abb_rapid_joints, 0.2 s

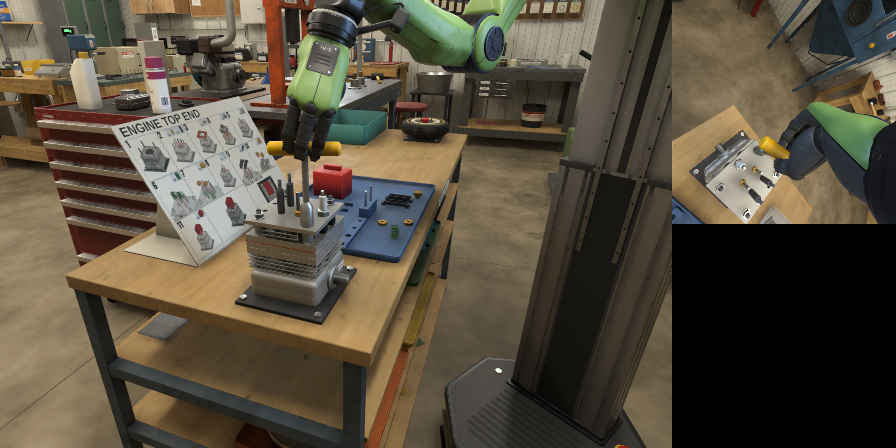R joints 39 -2 76 -91 -49, 630 -162 1094, -4 -43 -90, 70 63 -33, 15, tips 15 32 123, 21 61 125, 4 63 124, -13 62 122. Torso joints 923. Base. Camera 958 321 1240, -55 -72 -42, -79 61 -1
MoveAbsJ [38.6,-2.1,75.5,-91.2,-48.9], vmax, fine, tool0;
g_MoveTo 14.8;
Set_thumb [15.0,32.3,123.2];
Set_index [21.0,60.7,124.5];
Set_middle [4.2,63.4,124.2];
Set_ring [-12.7,62.4,121.6];
Set_torso [923.5];
Set_base [0.0,0.0,0.0];

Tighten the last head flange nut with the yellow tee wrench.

MoveAbsJ [38.6,-2.1,75.7,-91.1,-45.8], vmax, fine, tool0;
g_MoveTo 0.0;
Set_thumb [21.0,75.7,98.4];
Set_index [19.9,35.2,111.6];
Set_middle [4.3,49.7,118.3];
Set_ring [-11.5,55.1,119.2];
